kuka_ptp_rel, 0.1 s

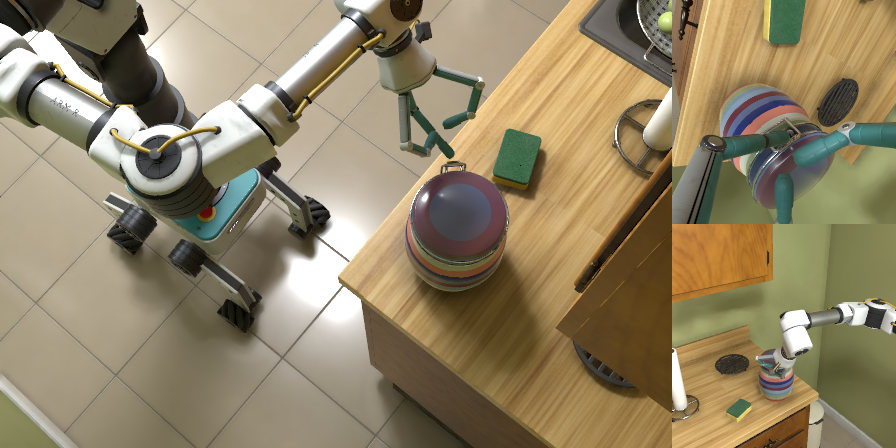R joints 94 4 -86 83 -125 95 -92, 638 112 198, 60 -14 -79, 77 -18 62, 8, tips 0 0 199, 13 8 146, -13 8 146. Torso joints 435. Camera 867 -386 1375, -25 24 -94, 82 57 -7

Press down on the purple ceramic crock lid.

PTP_REL {A1 0.91, A2 -0.06, A3 1.01, A4 0.40, A5 1.54, A6 1.13, A7 0.05}
GRIP(8.5)
